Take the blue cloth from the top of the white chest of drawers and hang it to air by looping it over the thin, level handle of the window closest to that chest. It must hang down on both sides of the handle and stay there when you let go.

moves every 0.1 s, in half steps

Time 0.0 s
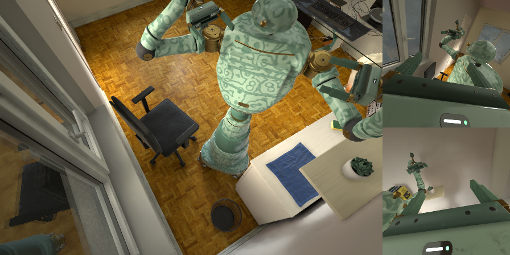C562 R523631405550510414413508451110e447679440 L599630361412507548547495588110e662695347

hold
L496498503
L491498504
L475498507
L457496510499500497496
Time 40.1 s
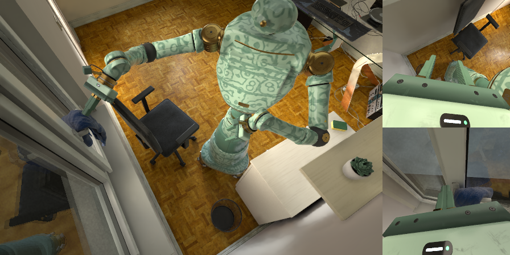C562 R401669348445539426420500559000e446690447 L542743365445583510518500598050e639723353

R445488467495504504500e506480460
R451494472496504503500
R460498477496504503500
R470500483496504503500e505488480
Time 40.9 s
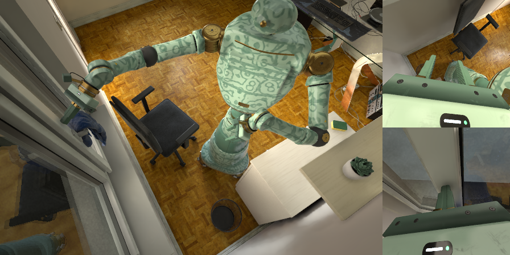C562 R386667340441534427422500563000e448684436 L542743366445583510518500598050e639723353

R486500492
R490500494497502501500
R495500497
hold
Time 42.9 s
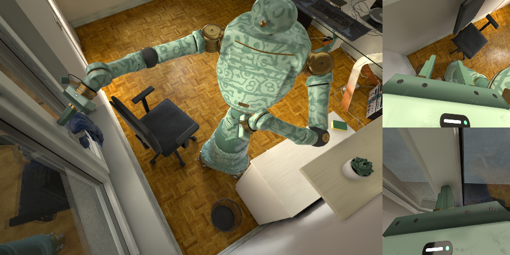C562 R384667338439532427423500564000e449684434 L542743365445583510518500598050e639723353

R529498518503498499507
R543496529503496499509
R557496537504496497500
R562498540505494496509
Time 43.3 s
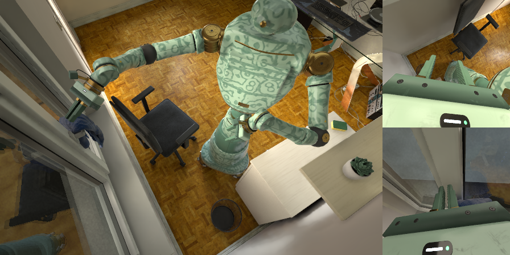C562 R393667344441534427422499562008e446686443 L542743365445583510518500598050e639723353

R565502544505494496500
R566506546505496496516
R565512552
R564516557502498497516
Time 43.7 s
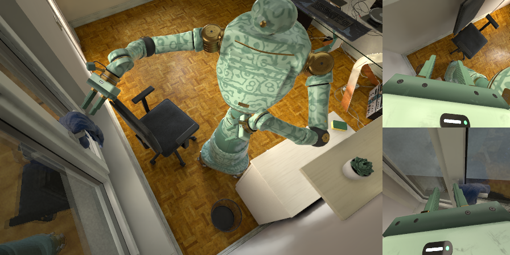C562 R406669354444537426420500560033e444686456 L542743365445583510518500598050e639723353

R565520560504498497500
R565522560504500497514
R560520557504500497500
R553518548504500497503
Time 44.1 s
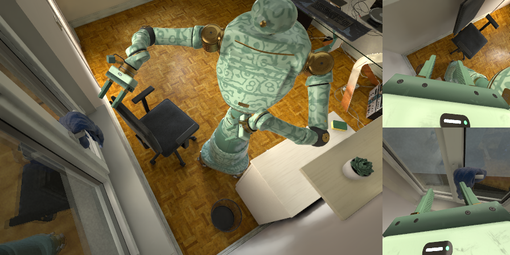C562 R419674366444540427420500560063e444683471 L542743366445583510518500598050e639723353

R536514534
R520508518
R508502507501498498500
hold
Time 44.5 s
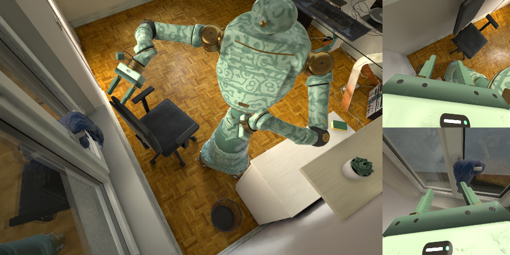C562 R424676371445541427420500560066e445681477 L542743366445583510518500598050e639723353

hold
hold
hold
hold
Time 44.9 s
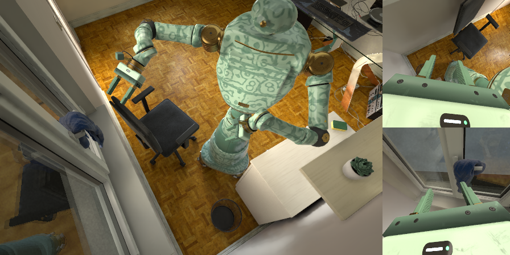C562 R424676371445541427420500560066e445681477 L542743366445583510518500598050e639723353

hold
R502498501
hold
hold
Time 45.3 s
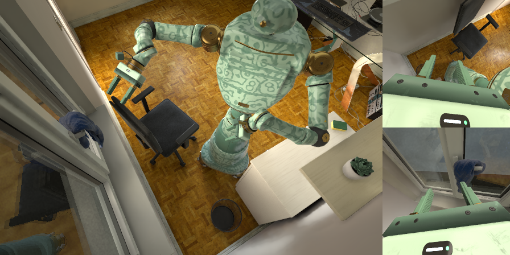C562 R424675371445541427420500560066e445681477 L542743365445583510518500598050e639723353

hold
hold
hold
hold
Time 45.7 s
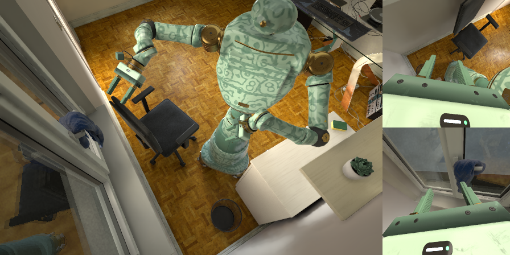C562 R424675371445541427420500560066e445681477 L542743366445583510518500598050e639723353

hold
hold
hold
hold
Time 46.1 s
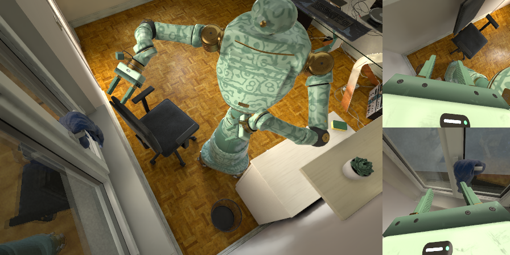C562 R424675371445541427420500560066e445681477 L542743366445583510518500598050e639723353

hold
hold
hold
hold
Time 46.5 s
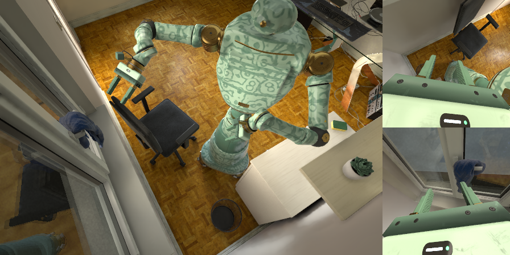C562 R424675371445541427420500560066e445681477 L542743365445583510518500598050e639723353

done
